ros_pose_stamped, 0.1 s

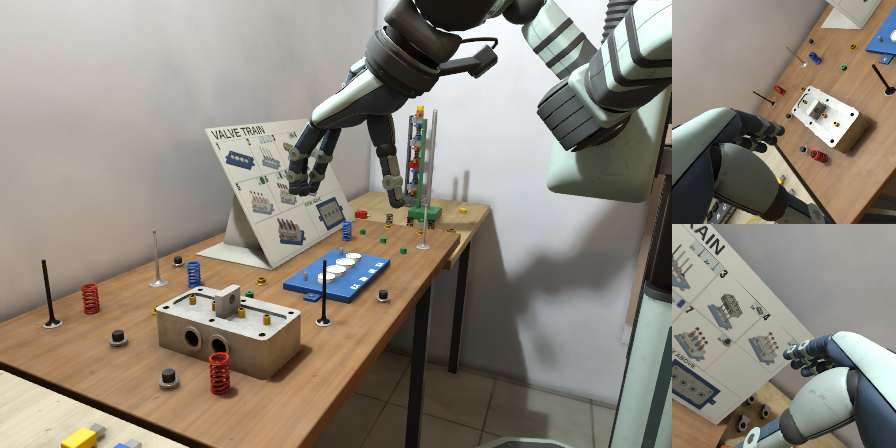R 561 31 320, 0 0 -100, 100 0 0, 81, tips 13 -10 103, 18 89 104, 3 90 105, -11 90 102. L 214 642 252, 0 0 -100, -100 0 0, 81, tips 13 10 103, 18 -89 104, 3 -89 105, -11 -90 102. Base. Camera -26 1038 350, 52 -81 -27, -84 -55 3
right_pose: {position: {x: 0.5614, y: 0.0313, z: 0.3199}, orientation: {x: -0.707, y: -0.707, z: 0.001, w: 0.000}}
right_gripper: {position: 0.0806}
right_thumb: {thumb_x: 0.0125, thumb_y: -0.0103, thumb_z: 0.1033}
right_index: {index_x: 0.0178, index_y: 0.0890, index_z: 0.1043}
right_middle: {middle_x: 0.0033, middle_y: 0.0896, middle_z: 0.1053}
right_ring: {ring_x: -0.0106, ring_y: 0.0899, ring_z: 0.1022}
left_pose: {position: {x: 0.2136, y: 0.6424, z: 0.2523}, orientation: {x: 0.707, y: -0.707, z: 0.000, w: 0.001}}
left_gripper: {position: 0.0806}
left_thumb: {thumb_x: 0.0126, thumb_y: 0.0103, thumb_z: 0.1033}
left_index: {index_x: 0.0178, index_y: -0.0890, index_z: 0.1043}
left_middle: {middle_x: 0.0033, middle_y: -0.0895, middle_z: 0.1053}
left_ring: {ring_x: -0.0106, ring_y: -0.0901, ring_z: 0.1021}
base: {forward: 0.0000, left: 0.0000, turn_left: 0.000}

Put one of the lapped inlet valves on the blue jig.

right_pose: {position: {x: 0.5608, y: 0.0312, z: 0.3203}, orientation: {x: -0.707, y: -0.707, z: 0.001, w: 0.000}}
